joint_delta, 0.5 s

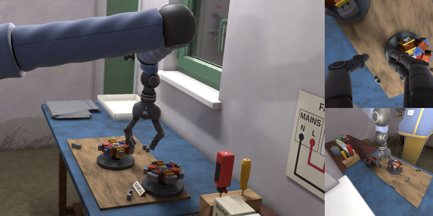R joints 104 16 -112 103 -68 11 26, 706 43 107, -4 3 -100, -86 50 5, 55, tips 0 -39 177, 15 39 179, -15 39 179. Torso joints 640. Base. Camera 142 -1367 690, 40 88 -27, 92 -39 8

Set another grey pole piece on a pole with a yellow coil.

R533564491591500490377497t500500500i500497499m500497499 T501 B500500500
